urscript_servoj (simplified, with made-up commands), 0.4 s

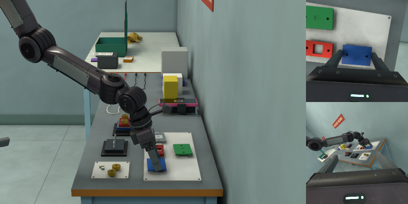R joints -46 69 -18 112 9 45 -124, 306 -184 249, 51 86 -7, 76 -49 -44, 110. L joints 22 7 -17 51 -2 -53 -143, 600 219 23, 33 10 -94, 32 -95 1, 84. Torso joints 931. Base. Camera 963 -1161 651, -25 92 -29, 96 26 0
right: servoj([-0.7980, 1.1956, -0.3122, 1.9504, 0.1521, 0.7795, -2.1622])
right: rq_move(0)
left: servoj([0.3832, 0.1160, -0.3050, 0.8935, -0.0412, -0.9295, -2.5039])
left: rq_move(61)
set_torso([0.931])
set_base([0.000, 0.000, 0.0000])

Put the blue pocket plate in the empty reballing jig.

right: servoj([-0.8004, 1.1963, -0.3116, 1.9519, 0.1538, 0.7793, -2.1630])
left: servoj([0.3189, 0.1461, -0.2864, 1.0195, -0.0617, -0.9860, -2.4962])
left: rq_move(80)
